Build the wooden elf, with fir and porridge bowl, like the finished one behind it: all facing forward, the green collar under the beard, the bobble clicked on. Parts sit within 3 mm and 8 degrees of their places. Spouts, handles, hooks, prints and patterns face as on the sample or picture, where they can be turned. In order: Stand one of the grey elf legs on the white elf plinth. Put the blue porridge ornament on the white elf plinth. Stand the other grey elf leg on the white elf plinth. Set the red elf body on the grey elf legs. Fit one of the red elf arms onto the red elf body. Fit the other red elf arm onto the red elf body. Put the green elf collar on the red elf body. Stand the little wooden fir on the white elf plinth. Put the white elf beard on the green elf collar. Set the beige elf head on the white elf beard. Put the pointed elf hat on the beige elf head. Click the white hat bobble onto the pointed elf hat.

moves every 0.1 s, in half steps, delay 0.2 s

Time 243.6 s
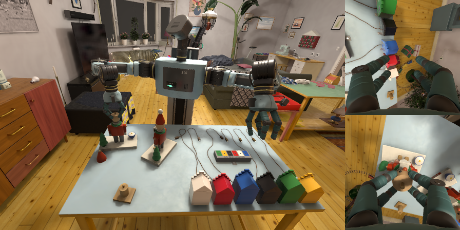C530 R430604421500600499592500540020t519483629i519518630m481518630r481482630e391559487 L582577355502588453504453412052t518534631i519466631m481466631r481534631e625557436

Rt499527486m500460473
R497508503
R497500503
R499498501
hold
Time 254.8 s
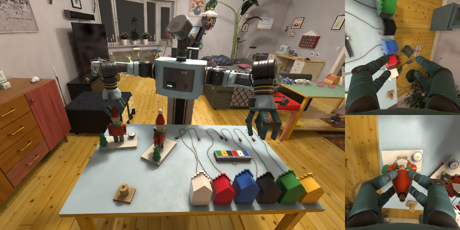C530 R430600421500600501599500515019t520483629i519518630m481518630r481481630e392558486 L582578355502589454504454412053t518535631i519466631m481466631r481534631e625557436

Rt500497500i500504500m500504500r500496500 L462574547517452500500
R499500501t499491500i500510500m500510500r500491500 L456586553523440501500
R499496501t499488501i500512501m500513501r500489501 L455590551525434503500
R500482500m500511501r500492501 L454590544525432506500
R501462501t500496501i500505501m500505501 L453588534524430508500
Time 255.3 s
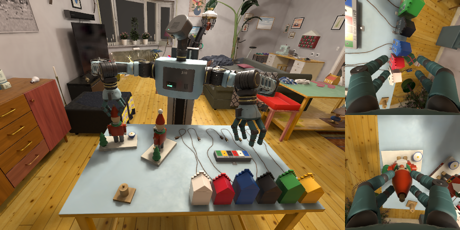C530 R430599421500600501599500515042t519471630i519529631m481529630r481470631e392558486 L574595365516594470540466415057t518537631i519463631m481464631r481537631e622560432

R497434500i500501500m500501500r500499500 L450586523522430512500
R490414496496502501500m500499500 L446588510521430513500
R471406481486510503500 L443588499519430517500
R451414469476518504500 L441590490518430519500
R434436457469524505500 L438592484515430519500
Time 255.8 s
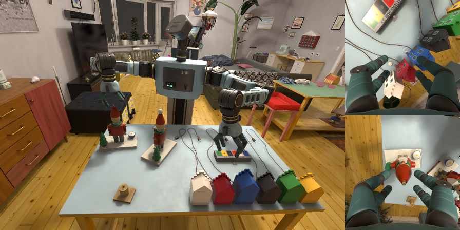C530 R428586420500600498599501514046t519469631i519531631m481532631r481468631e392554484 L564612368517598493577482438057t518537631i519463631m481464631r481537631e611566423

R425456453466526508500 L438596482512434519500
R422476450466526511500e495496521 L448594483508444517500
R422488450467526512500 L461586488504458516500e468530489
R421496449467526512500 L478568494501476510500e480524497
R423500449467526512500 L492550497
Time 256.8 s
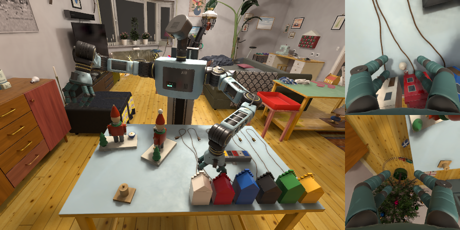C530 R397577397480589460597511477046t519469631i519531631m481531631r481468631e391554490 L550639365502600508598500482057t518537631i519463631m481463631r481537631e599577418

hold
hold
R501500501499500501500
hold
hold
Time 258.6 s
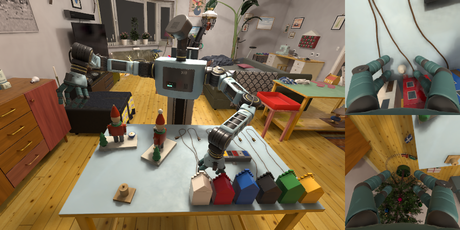C530 R395577396478588458596512476046t519469631i519531631m481531631r481468631e391554490 L550646365502600508598500482046t518531631i519468631m481468631r481531631e598580419

Lt500496500i500505500m500504500r500495500
Lt500496500i500505500m500504500r500495500
Lt500496500i500505500m500504500r500495500
Lt500496500i500505500m500504500r500495500
Lt500496500i500505500m500504500r500495500
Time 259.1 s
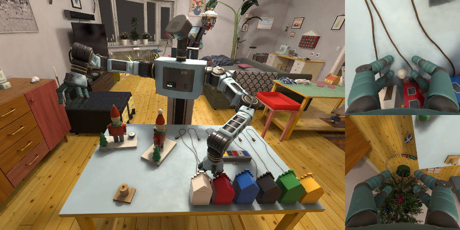C530 R395577396478588458596512476046t519469631i519531631m481531631r481468631e391554490 L550648365502600508598500482034t518525631i519475631m481474631r481525631e598581419

Lt500496500i500505500m500504500r500495500
Lt500496500i500505500m500504500r500494500
Lt500496500i500505500m500504500r500494500
Lt500496500i500505500m500504500r500494500
Lt500496500i500505500m500499500r500499499
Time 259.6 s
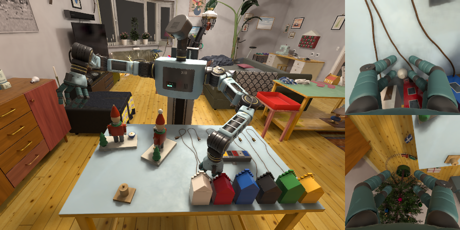C530 R395577396478588458596512476046t519469631i519531631m481531631r481468631e391554490 L550648365502600508598500482021t518519631i519482631m481480631r481518631e598581419

Lt500496500i500505500m500499500r500500499
L501498501t500496500i500505500
L501486501t500496500i500505500
L501470501t500496500i500505500
L501442501t500496500i500505500
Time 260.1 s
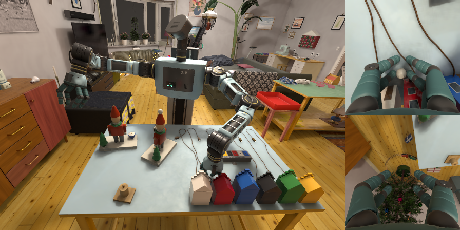C530 R395577396478588458596512476046t519469631i519531631m481531631r481468631e391554490 L550648365502600508598500482007t518513631i519489631m481479631r481517631e598581419

L501418501t500496500i500505500
L501394501t500496500
L503384503t500496500
L500388503t500497498i500506497m500506498r500495498
L500402503t500498498i500506497
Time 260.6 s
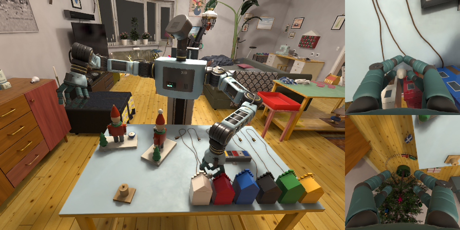C530 R395577396478588458596512476046t519469631i519531631m481531631r481468631e391554490 L550633365502600507598500482000t518508631i519494632m481479631r481517631e600574418

L501424501t500497499i500507497m500506499r500494499
L501446501r500495499
L501470501
hold
hold
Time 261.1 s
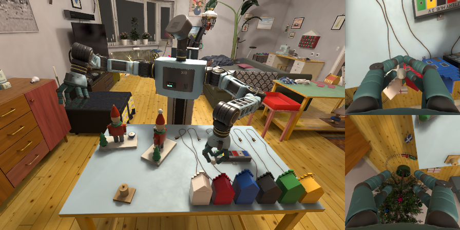C530 R395577396478588458596512476046t519469631i519531631m481531631r481468631e391554490 L550615365502600508598500482000t518507631i519495631m481480631r481516631e600569417

hold
Lt500498499i500506498 B500500499
Li500505498 B500498492
B499494479
B498489464
B496484451
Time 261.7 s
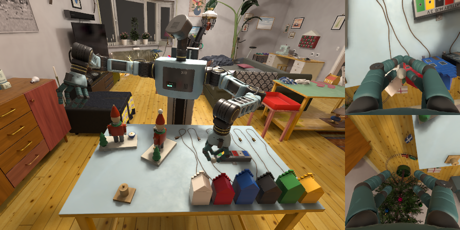C530 R393577398477588459596513474046t519469631i519531631m481531631r481468631e390554493 L548614364502600508598500481000t518508631i519495631m481480631r481516631e597569416

B496481440
L497496506 B495479432
B495478427
B495477426
B495478428
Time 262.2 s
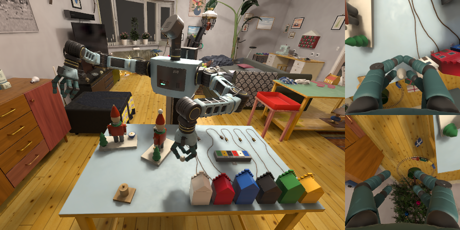C530 R364577431470588464588512455046t519469631i519531631m481531631r481468631e380554527 L508614366504600507592500461000t518508631i519495631m481480631r481516631e565568406

B495480433
B496482442
R506496500 Lt500498499 B497485454
B498490467
B499495482
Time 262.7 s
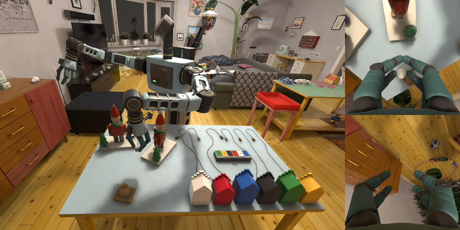C530 R339577476462588472575512435046t519469631i519531631m481531631r481468631e379554563 L464614379505600506580499440000t518508631i519495631m481480631r481516631e531568403

Li500504498
hold
Lt500498499
hold
hold
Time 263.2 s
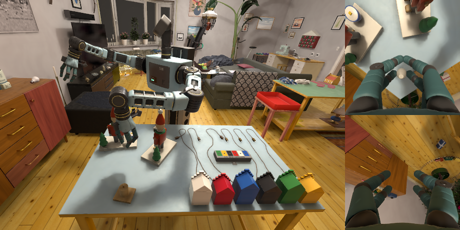C530 R337577485461588474572512432046t519469631i519531631m481531631r481468631e379554568 L457614381505600506577500436000t518508631i519495631m481480631r481516631e526569403

L498482510i500504498
R503498500 L493466518500504500500
L479444542501510501500
L467430567501516501500t500499499e474470502
Re499502496 L457420588503522503500e467448504
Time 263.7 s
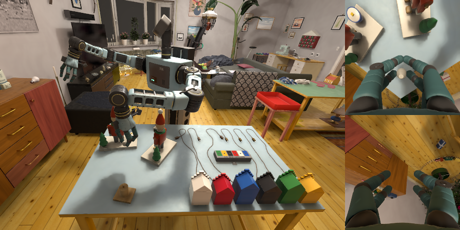C530 R337577485461588474572512432046t519469631i519531631m481531631r481468631e379554568 L455609384505600506576500435000t518508631i519495631m481480631r481516631e525567403

L453416598503526503500e460434508
L450416601506530503500e454426513
L450418604506532503500e449428519
L450418601506530503500e446430524
L451422599506528503500e446430530
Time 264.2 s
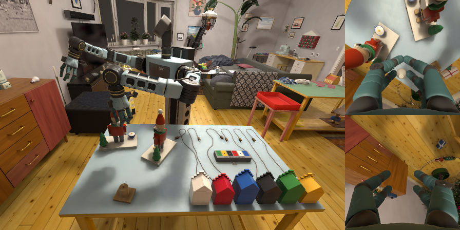C530 R336577485461588475572512432046t519469631i519531631m481531631r481468631e379555568 L446594402505600507564502423000t518509631i519495631m481480631r481516631e517554405

L455438592506522503500e448444530
L461458578503516503500
L476488553
L488510528501504501500
L498518510
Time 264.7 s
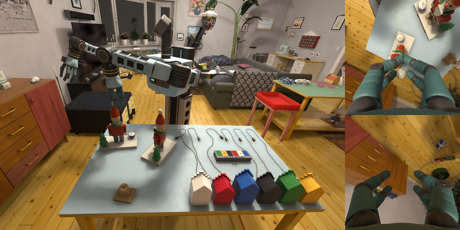C530 R336577485461588474572512432046t519469631i519531631m481531631r481468631e379554568 L436581421504600508550505413000t518509631i519495631m481480631r481516631e507543410

Lt500498499
hold
hold
hold
hold
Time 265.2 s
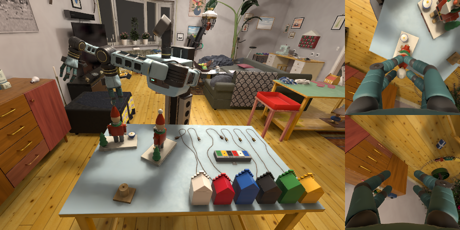C530 R336577485461588474572512432046t519469631i519531631m481531631r481468631e379554568 L434583423504600509549505413000t518508630i519495631m481480631r481516631e507544410

hold
L504500499
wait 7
L504500499
L504504499
L504510499
L503514500
L503516500
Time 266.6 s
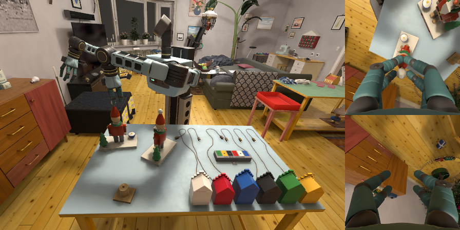C530 R336577485461588474572512432046t519469631i519531631m481531631r481468631e379554568 L435584423504600509549506413000t518508630i519495631m481480631r481516631e507545410

L503516500
L503512500
hold
hold
L503502500
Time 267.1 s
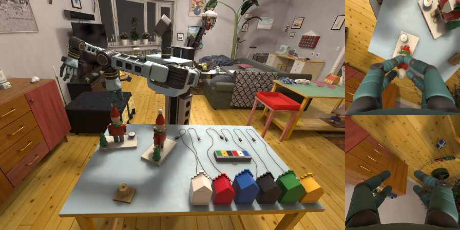C530 R336577485461588474572512432046t519469631i519531631m481531631r481468631e379554568 L435587423504600509549506413000t518508630i519495631m481480631r481516631e508546409

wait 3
Lt500500499i500501499m500504499r500496499
Lt500507501i500492500m500501500r500501500
Lt500514501i500483500m500497500r500506500
Lt500515501i500481500m500496500r500508500
Li500486500
Lt500504500i500493500
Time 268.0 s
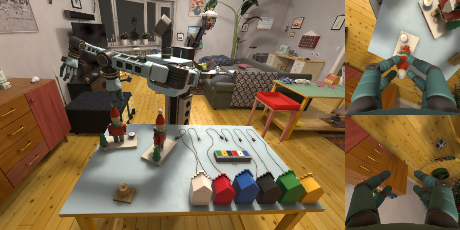C530 R336577485461588474572512432046t519469631i519531631m481531631r481468631e379554568 L435587423504600509549506413022t518521631i519482631m481478631r481520631e508546409

hold
hold
L503492500t500499500
L503478500i500501500
L501468501
L501464504
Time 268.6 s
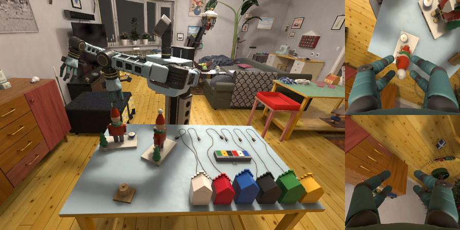C530 R336577485461588474572512432046t519469631i519531631m481531631r481468631e379554568 L435586423504600509549506413032t518524631i519476631m481476631r481524631e507546409

L501474504
L503484503
hold
hold
hold
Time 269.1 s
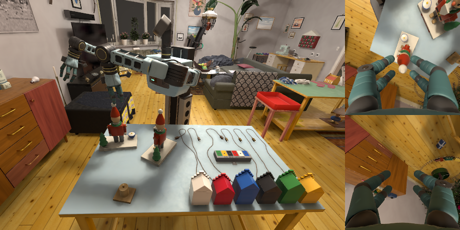C530 R336577485461588474572512432046t519469631i519531631m481531631r481468631e379554568 L434581424504600509549506413031t518524631i519476631m481476631r481524631e507544410

Lt500494500i500505500m500505500r500496500
hold
Lt500494500m500505500r500496500
Lt500494500i500505500m500505500r500496500
Lt500494500m500505500r500496500
Lt500494500i500504500m500505500r500496500
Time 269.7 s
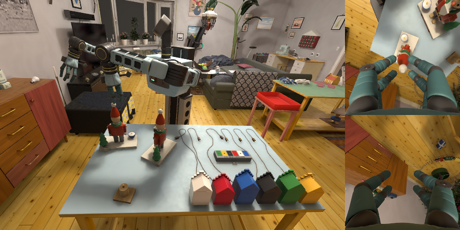C530 R336577485461588474572512432046t519469631i519531631m481531631r481468631e379554568 L434581424504600509549506413018t518516631i519482631m481482631r481520631e507544410

Lt500494500i500504500m500505500r500496500
Lt500494500i500504500m500505500r500496500
Lt500494500i500504500m500505500r500496500
Li500504500m500505500r500496500
Li500504500m500505500r500496500
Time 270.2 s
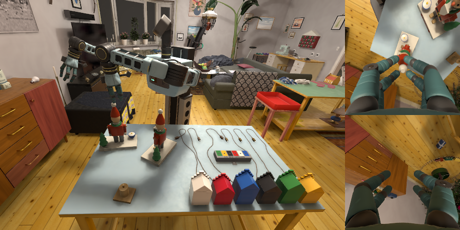C530 R336577485461588474572512432046t519469631i519531631m481531631r481468631e379554568 L434581424504600509549506413004t518508631i519487631m481488631r481514631e507544410

Li500504500m500505500r500496500
Li500505500m500504500r500496500
L503506500i500505500r500496500
L503514500i500505500r500496501
L503520500t500498499i500502499r500497500
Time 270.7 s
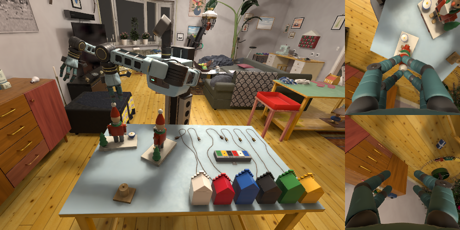C530 R336577485461588474572512432046t519469631i519531631m481531631r481468631e379554568 L434581424504600509549506413000t518505632i519492631m481494631r481509631e507544410

L504520502t500495498i500506497m500507497r500495498
L504518502t500494498
hold
L503508497r500495498
L503500497
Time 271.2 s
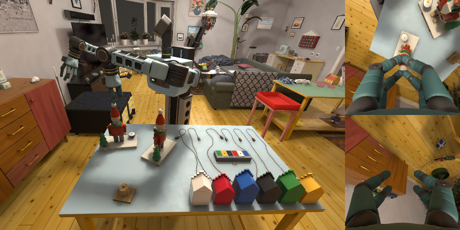C530 R337577485461588474572512432046t519469631i519531631m481531631r481468631e379554568 L434583424503600508549506413000t518505632i519492632m481495631r481508631e507544410

L503490497
L503482500t500496498
L504482502
Lt500497498i500505497m500505498
L504494502
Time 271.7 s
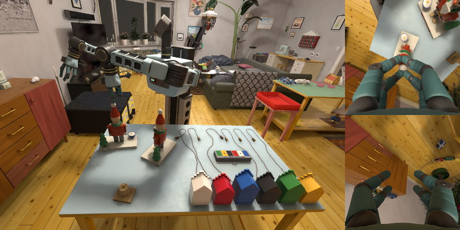C530 R336577485461588474572512432046t519469631i519531631m481531631r481468631e379555568 L434581423504600509549506413000t518504632i519492632m481496631r481508631e506544410

hold
Lt500498498
Li500505498
L506494497t500501500i500501499m500501499r500499499
L512484489499500501500t500517503i500486502m500485502r500514502
L526478467494502503500t500531502i500469501m500467501r500529501
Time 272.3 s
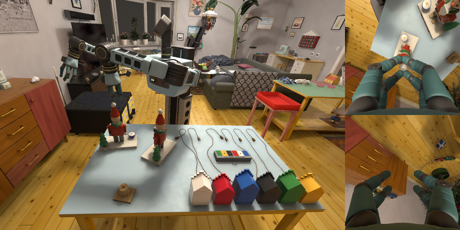C530 R336577485461588474572512432046t519469631i519531631m481531631r481468631e379554568 L434580424504600509549506413000t518505631i519492631m481496631r481508631e506543410

L545480437490504504500t500535500i500466500m500464500r500533500e548478490
L563486415483506505500t500523498e571478485
L573492400477508508500
L579496394473510509500r500505499
L579500391471510511500
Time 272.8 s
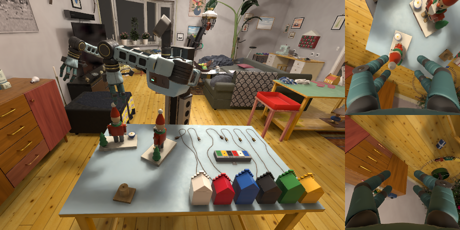C530 R336577485461588474572512432046t519469631i519531631m481531631r481468631e379555568 L442577413502600502546501411066t518542632i519459632m481460632r481540632e517540408

L580502390469510511500t500499500i500500499
L579502391469510511500i500501500
L579500391467510512500
L579500391470510512500
L579500391470510512500
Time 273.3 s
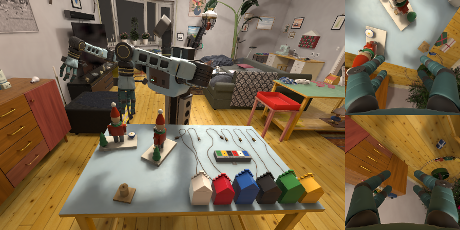C530 R336577485461588474572512432046t519469631i519531631m481531631r481468631e379555568 L458577389493598481540485410069t518543631i519457631m481457631r481543631e538543405

L579502394473510512500
L573502400476508512500
L564502414479506509500i500499500
L553500430484504507500
L538500450490504504500
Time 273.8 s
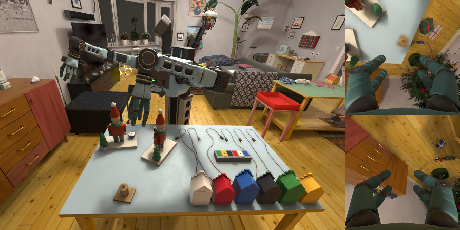C530 R337577485461588474572512432046t519469631i519531631m481531631r481468631e379555568 L474577366482591463536472411069t518543631i519458631m481457631r481543631e555550407

L525498468494502503500
hold
hold
hold
hold
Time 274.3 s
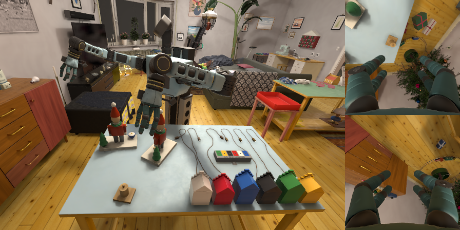C530 R337577485461588474572512432046t519469631i519531631m481531631r481468631e379555568 L480577357479588459535467412069t518543631i519457631m481457631r481543631e559552408

hold
hold
L499498501
L497498503
hold
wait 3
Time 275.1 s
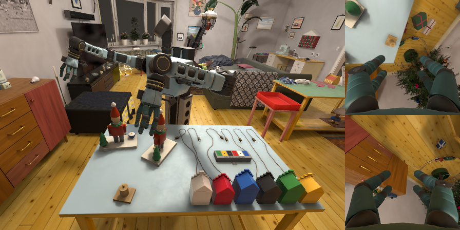C530 R337577485461588474572512432046t519469631i519531631m481531631r481468631e379555568 L479577357479588458535467412069t518543631i519457631m481457631r481543631e559552408

hold
hold
hold
hold
hold
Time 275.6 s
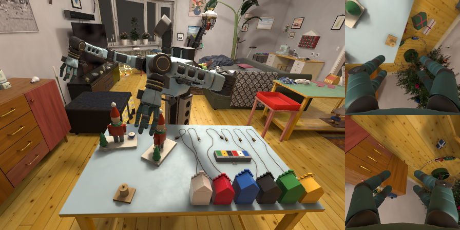C530 R337577485461588474572512432046t519469631i519531631m481531631r481468631e379555568 L479577357479588458535467412069t518543631i519457631m481457631r481543631e559552408

hold
hold
hold
hold
hold
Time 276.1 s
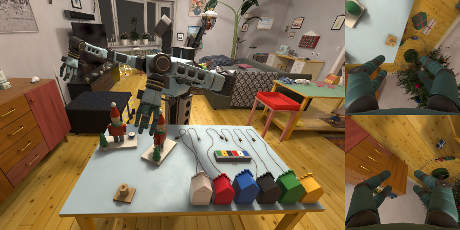C530 R337577485461588474572512432046t519469631i519531631m481531631r481468631e379555568 L479577357479588458535467412069t518543631i519457631m481457631r481543631e559552408

done
